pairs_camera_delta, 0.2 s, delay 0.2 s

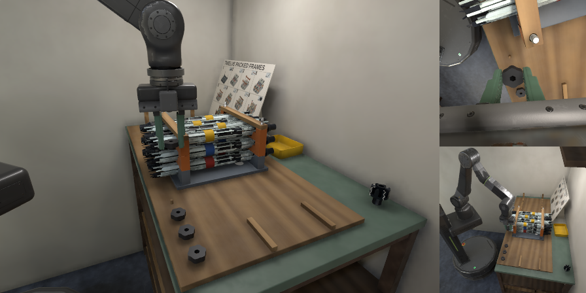R -103 -9 527, 0 93 37, 97 -8 21, 30. Base. Camera 343, 1 -93 -37

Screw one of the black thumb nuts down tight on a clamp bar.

position x=+12 y=-73 z=+16 rotation rx=+0.3 ry=-42.4 rz=-16.9 grip=-30 | base forward=+0 left=+0 turn_left=+0.0
